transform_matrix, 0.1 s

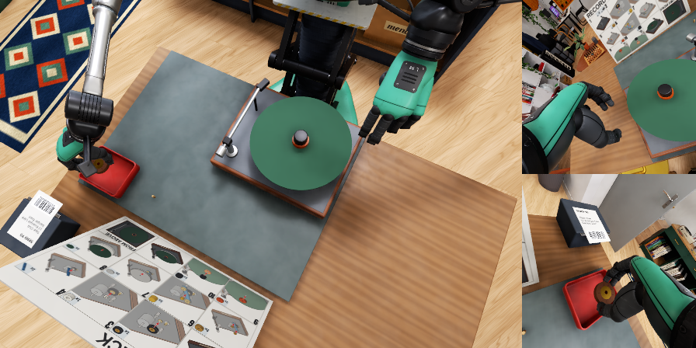R 698 -325 946, -1 0 -100, 54 -84 0, 37, tips 15 19 124, 24 71 125, 7 71 125, -10 42 56, -22 42 51. L 434 220 1075, 1 -1 -100, -100 0 -1, 44, tips 15 -17 124, 24 -76 126, 6 -76 126, -9 -40 66, -21 -39 59. Base. Camera 745 163 1588, -25 -18 -95, -40 92 -6
right matrix: 0.845 0.535 -0.008 0.698 0.535 -0.845 -0.001 -0.325 -0.007 -0.003 -1.000 0.946; gripper: 0.037; thumb: 0.015 0.019 0.124; index: 0.024 0.071 0.125; middle: 0.007 0.071 0.125; ring: -0.010 0.042 0.056; little: -0.022 0.042 0.051
left matrix: -0.003 -1.000 0.010 0.434 -1.000 0.003 -0.011 0.220 0.011 -0.010 -1.000 1.075; gripper: 0.044; thumb: 0.015 -0.017 0.124; index: 0.024 -0.076 0.126; middle: 0.006 -0.076 0.126; ring: -0.009 -0.040 0.066; little: -0.021 -0.039 0.059
base: 0.000 0.000 0.000

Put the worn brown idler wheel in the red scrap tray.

right matrix: 0.860 0.509 -0.009 0.697 0.509 -0.861 -0.002 -0.333 -0.009 -0.003 -1.000 0.946; gripper: 0.022; thumb: 0.015 0.028 0.123; index: 0.024 0.066 0.124; middle: 0.007 0.066 0.124; ring: -0.011 0.041 0.057; little: -0.022 0.042 0.050
left gripper: 0.045; little: -0.021 -0.039 0.060
